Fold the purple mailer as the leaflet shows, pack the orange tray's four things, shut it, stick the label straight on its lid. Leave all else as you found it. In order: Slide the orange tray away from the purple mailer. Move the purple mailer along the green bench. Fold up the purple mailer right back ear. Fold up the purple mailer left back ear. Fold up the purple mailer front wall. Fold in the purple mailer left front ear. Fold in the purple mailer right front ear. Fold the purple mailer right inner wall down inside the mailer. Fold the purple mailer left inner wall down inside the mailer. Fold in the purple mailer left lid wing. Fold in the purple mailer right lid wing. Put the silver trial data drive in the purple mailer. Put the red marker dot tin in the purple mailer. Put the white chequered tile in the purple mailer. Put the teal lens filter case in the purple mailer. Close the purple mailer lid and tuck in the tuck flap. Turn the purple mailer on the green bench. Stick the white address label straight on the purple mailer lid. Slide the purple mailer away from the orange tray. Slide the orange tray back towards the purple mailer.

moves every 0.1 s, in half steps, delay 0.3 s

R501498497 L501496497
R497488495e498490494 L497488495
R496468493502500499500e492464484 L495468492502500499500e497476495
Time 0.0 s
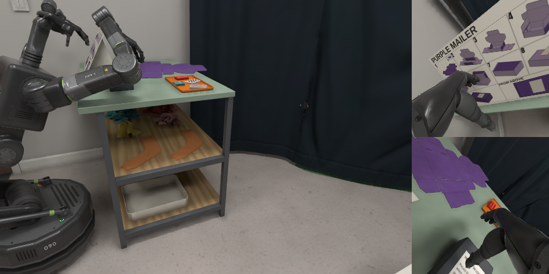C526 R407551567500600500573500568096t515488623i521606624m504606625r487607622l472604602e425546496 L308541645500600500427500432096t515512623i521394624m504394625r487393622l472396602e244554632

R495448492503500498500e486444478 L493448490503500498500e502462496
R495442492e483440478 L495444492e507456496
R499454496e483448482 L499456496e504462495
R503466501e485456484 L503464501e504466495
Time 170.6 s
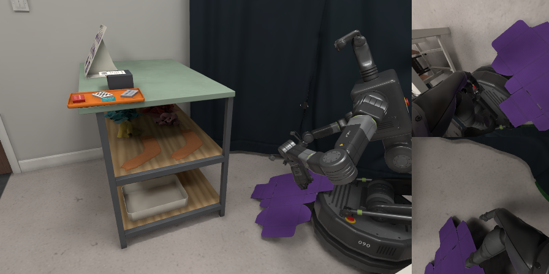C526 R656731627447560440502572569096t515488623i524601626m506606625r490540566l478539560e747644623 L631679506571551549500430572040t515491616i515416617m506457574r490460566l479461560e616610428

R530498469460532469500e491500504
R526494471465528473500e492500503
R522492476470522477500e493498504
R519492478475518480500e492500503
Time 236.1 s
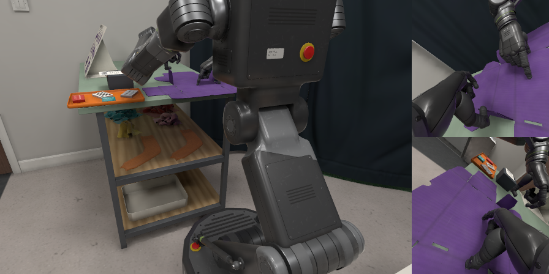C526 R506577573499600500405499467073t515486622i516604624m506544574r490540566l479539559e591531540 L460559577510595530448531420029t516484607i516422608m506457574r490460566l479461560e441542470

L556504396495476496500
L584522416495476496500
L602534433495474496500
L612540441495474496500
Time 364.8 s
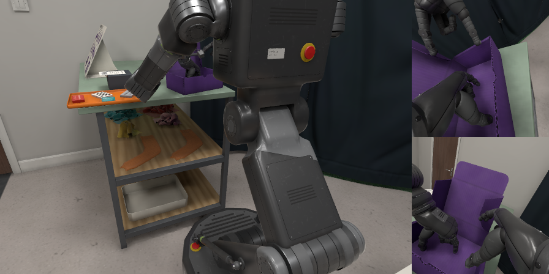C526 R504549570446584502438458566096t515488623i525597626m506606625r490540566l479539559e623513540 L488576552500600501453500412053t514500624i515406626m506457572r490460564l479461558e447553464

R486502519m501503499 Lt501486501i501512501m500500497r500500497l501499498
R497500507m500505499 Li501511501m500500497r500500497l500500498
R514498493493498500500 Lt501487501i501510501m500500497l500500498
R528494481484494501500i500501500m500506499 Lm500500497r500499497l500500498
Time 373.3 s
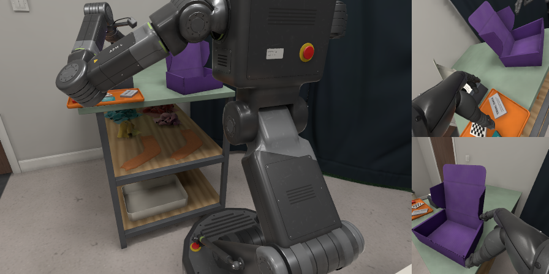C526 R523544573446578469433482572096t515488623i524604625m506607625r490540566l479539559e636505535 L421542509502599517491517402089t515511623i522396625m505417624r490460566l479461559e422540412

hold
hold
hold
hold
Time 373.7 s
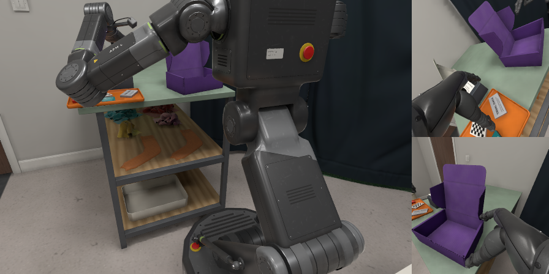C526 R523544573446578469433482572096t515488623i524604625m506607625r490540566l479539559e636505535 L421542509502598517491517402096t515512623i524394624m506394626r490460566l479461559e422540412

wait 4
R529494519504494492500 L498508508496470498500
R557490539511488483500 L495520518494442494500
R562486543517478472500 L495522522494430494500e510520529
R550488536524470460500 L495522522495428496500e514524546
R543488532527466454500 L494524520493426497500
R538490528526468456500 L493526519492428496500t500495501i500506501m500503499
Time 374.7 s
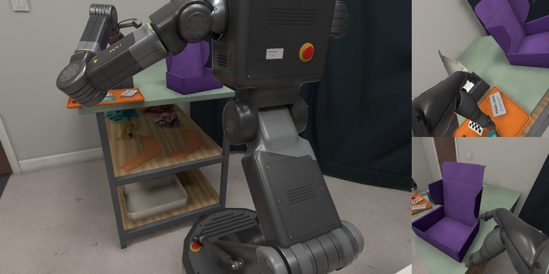C526 R529544577452582470429483568096t515488623i524604625m506607625r490540566l479539559e637505535 L420545511500599515511515402096t515512623i524394624m506394626r490460566l479461559e422541414

R524492518516480473500 L493526519494428494500t500490501i500512501m500508499
R511496505 L495526518494428494500t500485501i500515501m500512500
L499528513492428496500i500511500m500513501
R503496498502500499500 L500528507492430496500i500505500m500506501
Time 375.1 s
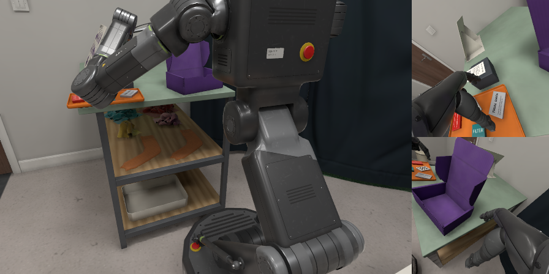C526 R540542585486597479412497548096t515488623i524604625m506607625r490540566l479539559e631499538 L419550515497600509561509421096t515512623i524396625m506395625r490460566l479461559e425546425

L501528504492440496500i500502500m500505500e512498552
L502526503493454497500t500499498i500501500m500504500e465446523
R499498498 L499524498496460498500t500497500i500505500m500508499r500500499e437408506
L496516493496470498500t500499500i500501500m500501500r499500500e455428501
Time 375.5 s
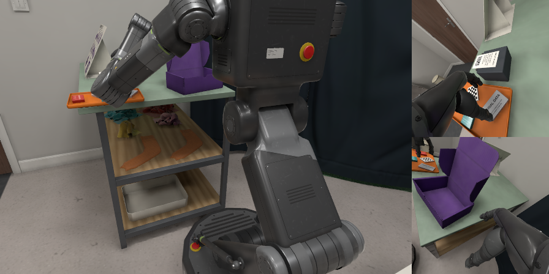C526 R542542586491598481411500545096t515488623i524604625m506607625r490540566l479539559e631498538 L418557518498600504592503462071t515496626i524411625m506408626r490460566l479461559e431550440

L497506495m500499500e484470501
Li500498500
hold
Lr501500500
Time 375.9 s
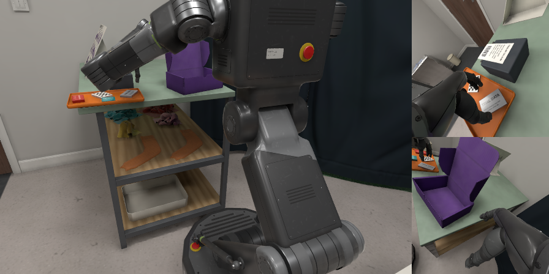C526 R542542586491598481411500545096t515488623i524604625m506607625r490540566l479539559e630498539 L417562518499600500600501491065t515494625i524414625m506414625r490460566l479461559e423537443

L501498497
R501498497
R504496495
R504496495 L501498497
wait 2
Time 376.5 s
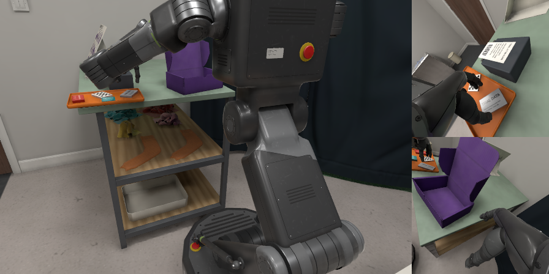C526 R542542586491598481411500545096t515488623i524604625m506607625r490540566l479539559e630498539 L417562518500600499600500492068t515495624i524412625m506412625r490460566l479461559e422537443

L499498498
hold
hold
hold
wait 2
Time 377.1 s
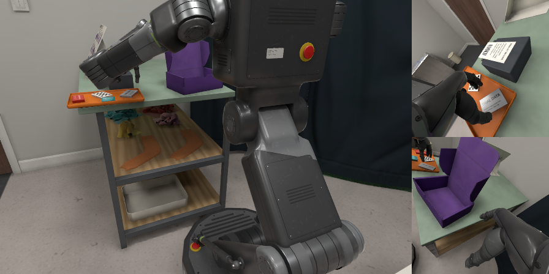C526 R542542585491598481411500545096t515488623i524604625m506607625r490540566l479539559e631498538 L417562518500600499600500492068t515495624i524412625m506412625r490460566l479461559e422536443

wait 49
L502532499
L502564499500498500500
L503560498
L502536499
L502526499
L501522497
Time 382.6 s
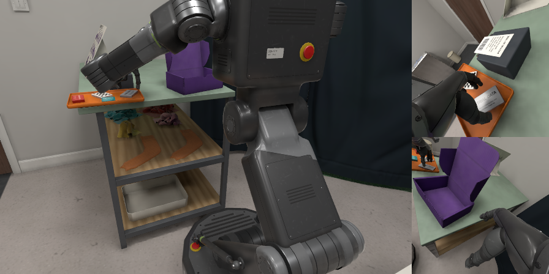C526 R542542585491598481411500545096t515488623i524604625m506607625r490540566l479539559e631498538 L417572518500600499600500493068t515495624i524412625m506412625r490460566l479461559e424540442

L501514497
hold
Lt500495500i500505500m500505500
hold
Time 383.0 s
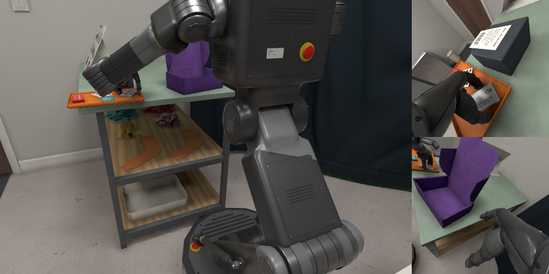C526 R542542585491598481411500545096t515488623i524604625m506607625r490540566l479539559e631498538 L417576518500600500600500493068t515495624i524412625m506412625r490460566l479461559e425542441

L501506497500500500500
Lt500495500i500505500m500505500
Lt500494500i500505500m500505500
Li500505500
L501500497i500505500m500504500
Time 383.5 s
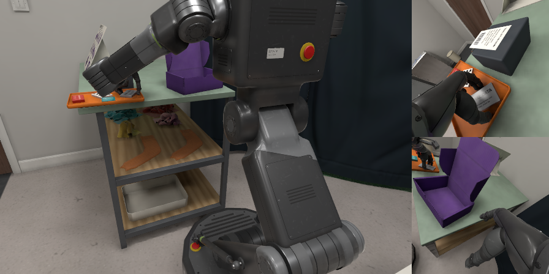C526 R542542585491598481411500545096t515488623i524604625m506607625r490540566l479539559e631498538 L418576518500600500600500493063t515494624i524415625m506416625r490460566l479461559e425542441

L501486497t501494500i500505500m500504500
L501458497t500495500i500505500m500504500
L499424498t500495500i500505500m500504500e487470516
L501424497t500495500i500505500m500504500
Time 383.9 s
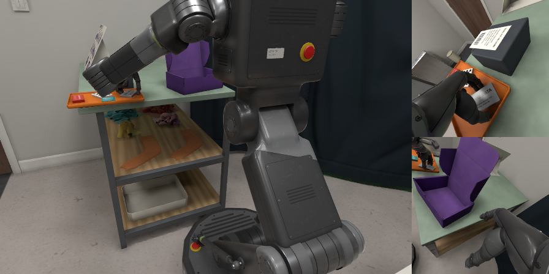C526 R542542585491598481411500545096t515488623i524604625m506607625r490540566l479539559e631498538 L418576518500600500600500493056t515491624i524419625m506420625r490460566l479461559e425542441

L501458497t500496500i500505500m500504500
Lt500496500i500505500m500504500
Lt500496500i500505500m500504500
Lt500496500i500505500m500504500
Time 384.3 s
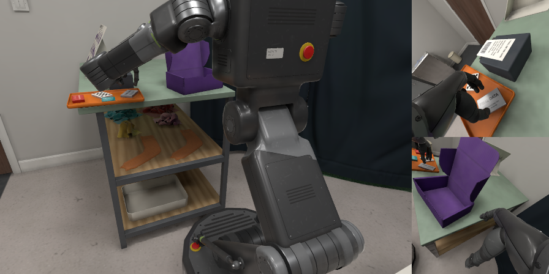C526 R542542585491598481411500545096t515488623i524604625m506607625r490540566l479539559e631498538 L417564518500600500600500493044t515484624i524425625m506425625r490460566l479461559e423537443

Lt500496500i500505500m500504500
Lt500496500i500505500m500504500
Lt500496500i500505500m501504500
Lt500496500i500505500m501504500
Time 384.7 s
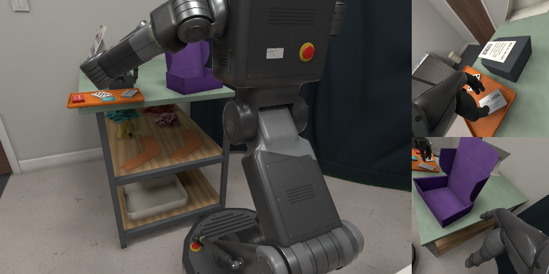C526 R542542585491598481411500545096t515488623i524604625m506607625r490540566l479539559e631498538 L417563518500600500600500493034t515480624i524432625m506430625r490460566l479461559e423537443

Lt500496500i500505500m500504500
Lt500495500i500505500m500504500
Lt500495500i500505500m500504500
Lt500495500i500505500m500504500
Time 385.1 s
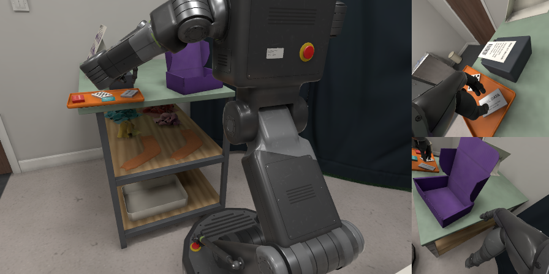C526 R542542585491598481411500545096t515488623i524604625m506607625r490540566l479539559e631498538 L417563518500600500600500493024t515475624i524438625m507435625r490460566l479461559e423537443

Lt500505500i500489500m500492500
Lt500512500i499485499m500485500
Lt500517500i499481500m500480500
Lt500518500i500479500m500481500
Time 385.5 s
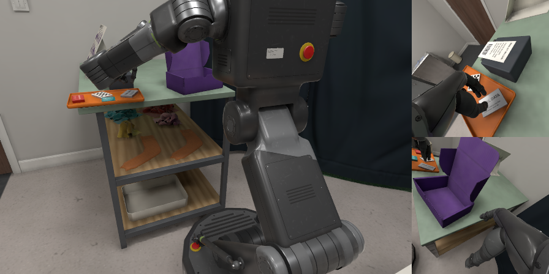C526 R542542585491598481411500545096t515488623i524604625m506607625r490540566l479539559e631498538 L417563518500600500600500493012t515469624i524444626m506441625r490460566l479461559e423537443

Lt500515500i501483500m500486500
Lt500509500
hold
hold
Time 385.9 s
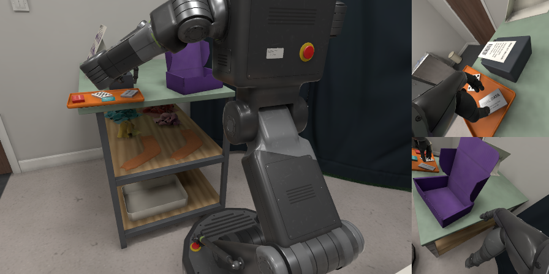C526 R542542585491598481411500545096t515488623i524604625m506607625r490540566l479539559e631498538 L417563518500600500600500493054t515488625i523420626m507418625r490460566l479461559e423537443

hold
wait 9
L502528492500498500500
L505556485500496500500
L504556488500496500500
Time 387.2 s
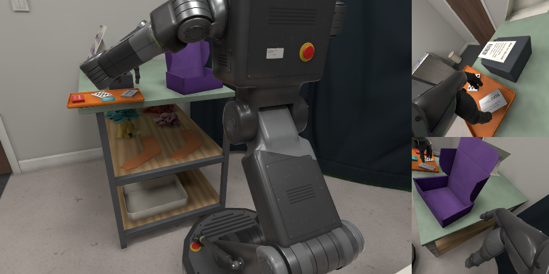C526 R542542585491598481411500545096t515488623i524604625m506607625r490540566l479539559e631498538 L417563518500600500600500493067t515494625i524413625m507413625r490460566l479461559e423537443

L501538494
L501528497
L502524499
L502514499
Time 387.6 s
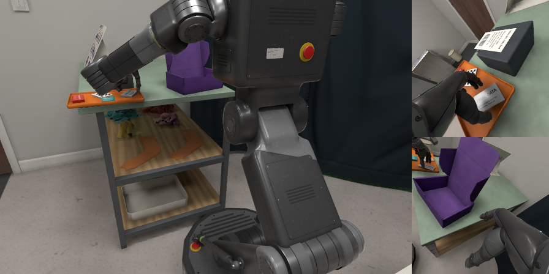C526 R542542585491598481411500545096t515488623i524604625m506607625r490540566l479539559e631498538 L418573517500600499600500495067t515494625i524413625m507413625r490460566l479461559e424541441

hold
Lt500494500i500506500m500505501
hold
Li500506500
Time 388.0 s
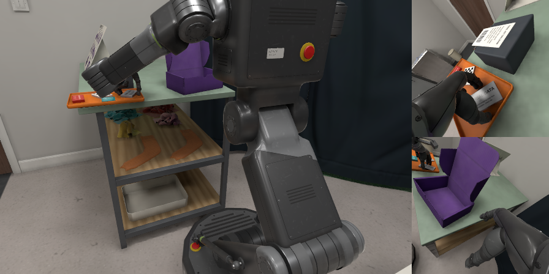C526 R542542585491598482411500545096t515488623i524604625m506607625r490540566l479539559e631498538 L418576516500600500600500495067t515494624i524413625m506413625r490460566l479461559e425542440

Li500505500m500505500
Lt501495500i500505500m500505500
Lt501495500i500505500m500505500
Lt501495500i500505500m500505500
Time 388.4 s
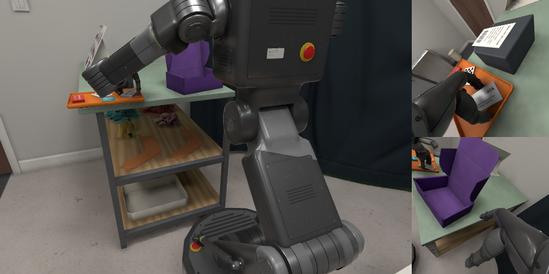C526 R542542585491598481411500545096t515488623i524604625m506607625r490540566l479539559e631498538 L418576517499600500600501495061t514493624i524419625m506414625r490460566l479461559e425542440

Lt501494500
L501502497i499505500m500505500
L501488497t501494500m500505500
L501460497t500494500i499500500m500504500
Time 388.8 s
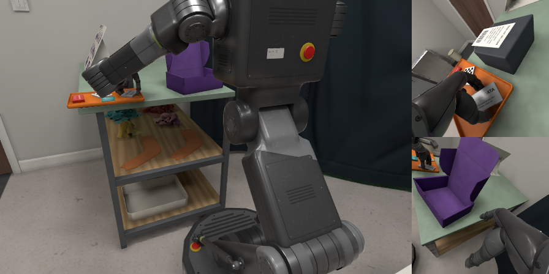C526 R542542585491598481411500545096t515488623i524604625m506607625r490540566l479539559e631498538 L418576517499600500600501495055t514491624i524423625m506419625r490460566l479461559e425542440

L500424500t501500500i500499500m500504500e482464517
L502424499t500494500i500504500m500502500e476450514
L501456497t501480497i499512498m500508498r500500498l500499498e483466507
L501488497t502466493i499517497m500514496r500500497
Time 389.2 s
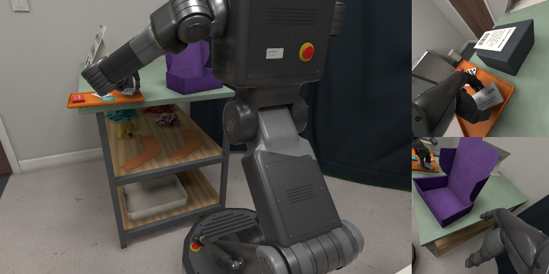C526 R542542585491598481411500545096t515488623i524604625m506607625r490540566l479539559e631498538 L418571517500600500600500495050t515488624i524424626m506423625r490460566l479461559e424541440

Lt503463490i498518495m499517494l501500497
Lt503463490i498520495m499519494r500500497l501500498
Lr500500497l501500498
Li499515496m500521493l500500498
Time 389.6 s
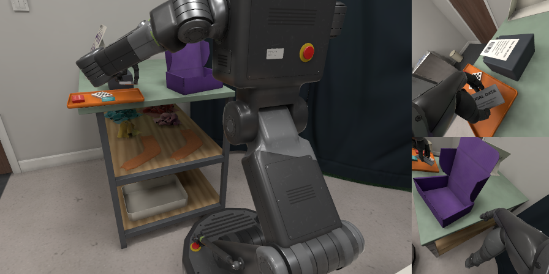C526 R542542585491598481411500545096t515488623i524604625m506607625r490540566l479539559e631498538 L418563517500600499600500495046t515486624i524425626m507424625r490460564l479460558e421535442

Lr499500497l500500498
hold
Li498515496r500499497l500499498
hold
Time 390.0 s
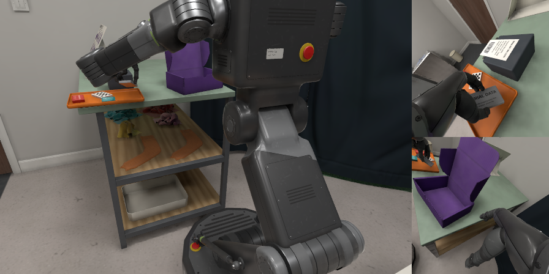C526 R542542585491598481411500545096t515488623i524604625m506607625r490540566l479539559e631498538 L418563517500600500600500495043t515484624i524429625m506423625r491460561l479460555e421535442

hold
Lr500499498l500499498
hold
hold
Lr499499499
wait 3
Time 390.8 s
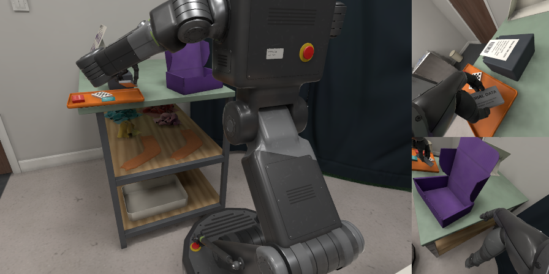C526 R542542585491598481411500545096t515488623i524604625m506607625r490540566l479539559e631498538 L418563517500600500600500495043t515484624i524429625m506423625r490458556l478459551e421535442

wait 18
L510450501500512500500e482458502
L527408504500526500500e468420506
L563416509502530499500e476418518
L601456515500530500500e494442538
L619480520500530500500e506458553
L624492524499532498500e515468562
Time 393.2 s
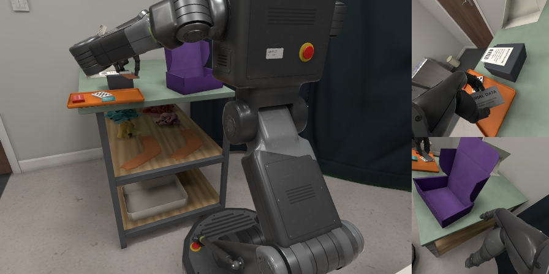C526 R542542585491598481411500545096t515488623i524604625m506607625r490540566l479539559e631498538 L422552517499600500599501483043t515484624i524429625m506423625r490458556l478459551e418526443

L622496522499532498500e522476567
L623494520502530499500e531470573
L624494521502530499500e533452576
L622494525499532498500e539432577
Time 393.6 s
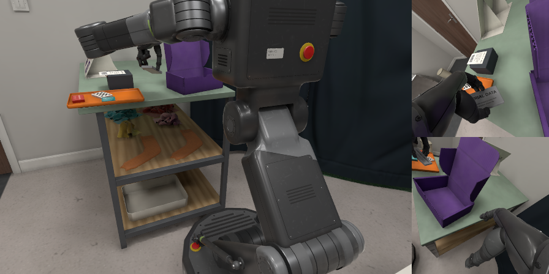C526 R542542585491598481411500545096t515488623i524604625m506607625r490540566l479539559e631498538 L447548522499600500592500461043t515484624i524429625m506423625r490458556l478459551e418516453

L612498539499532498500e548422576
L601498558499530498500e556432574
L580502582500530500500t504465490i498515497m499522492r500499500e557464565
L563504600502530499500e555492555
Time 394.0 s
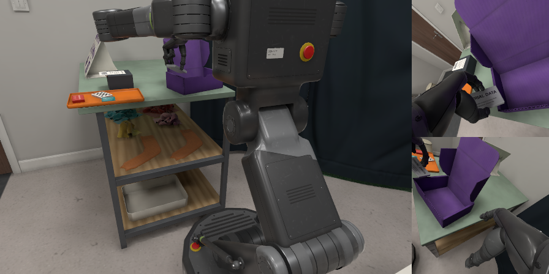C526 R542542585491598481411500545096t515488623i524604625m506607625r490540566l479539559e631498538 L473548528499600500581500441043t515484624i524429625m506423625r490458556l478459551e425507469

L553506609501524497500e561504553
L549512607502518499500e567510551
L539542589e562536543
L530576567
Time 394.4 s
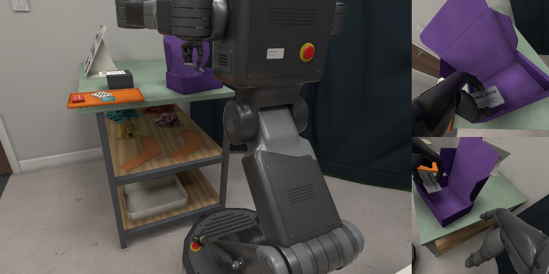C526 R542542585491598481411500545096t515488623i524604625m506607625r490540566l479539559e631498538 L491549549500600499565499424043t516484624i524429626m506423625r490457556l478459551e441498486

L514604536
L503608512t501465490
L496578498
L495538496
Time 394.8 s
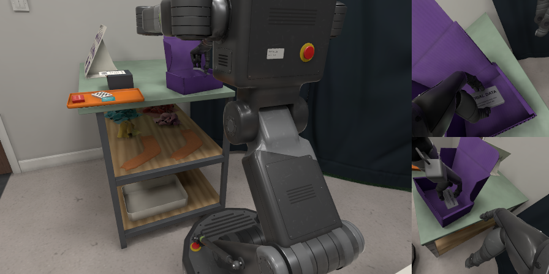C526 R542542585491598481411500545096t515488623i524604625m506607625r490540566l479539559e631498538 L498561564499600499562499422043t516484624i524429626m506424625r490457556l478459551e451504493

L496520498t502482493i499514496m500510499
L498518497t501491497i499511497m500506501
L499518496
Lt502489496i499511497m500506499
